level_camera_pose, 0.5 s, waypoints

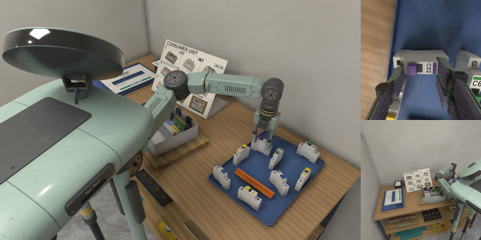R 307 753 778, 0 100 0, 82 0 -58, 45. Base. Camera 829, -2 63 78, 100 4 0
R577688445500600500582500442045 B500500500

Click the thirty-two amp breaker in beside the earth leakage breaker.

R577677445500600500582500442035
